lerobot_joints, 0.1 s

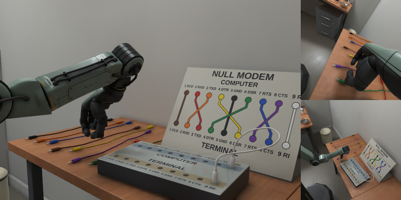R joints 64 22 87 38 -112 -73, 387 -371 70, -11 12 -99, 90 44 -5, 9, tips 22 36 129, 23 77 131, 8 52 89, -14 48 79. Torso joints 695. Base. Camera -465 -399 326, 97 -17 -17, -17 -99 0
{"j1.pos": 63.9, "j2.pos": 21.9, "j3.pos": 86.8, "j4.pos": 37.6, "j5.pos": -112.0, "j6.pos": -73.2, "grip.pos": 8, "thumb_x.pos": 22.5, "thumb_y.pos": 36.1, "thumb_z.pos": 128.7, "index_x.pos": 23.4, "index_y.pos": 76.8, "index_z.pos": 130.6, "middle_x.pos": 8.0, "middle_y.pos": 52.5, "middle_z.pos": 89.3, "ring_x.pos": -13.5, "ring_y.pos": 48.4, "ring_z.pos": 79.4, "t1.pos": 694.6, "forward.pos": 0.0, "left.pos": 0.0, "turn_left.pos": 0.0}

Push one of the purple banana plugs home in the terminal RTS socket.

{"j1.pos": 62.2, "j2.pos": 23.9, "j3.pos": 77.9, "j4.pos": 40.0, "j5.pos": -111.9, "j6.pos": -73.4, "grip.pos": 8, "thumb_x.pos": 22.5, "thumb_y.pos": 36.0, "thumb_z.pos": 128.7, "index_x.pos": 23.4, "index_y.pos": 76.9, "index_z.pos": 130.5, "middle_x.pos": 7.9, "middle_y.pos": 52.4, "middle_z.pos": 88.7, "ring_x.pos": -13.5, "ring_y.pos": 47.9, "ring_z.pos": 78.8, "t1.pos": 694.7, "forward.pos": 0.0, "left.pos": 0.0, "turn_left.pos": 0.0}
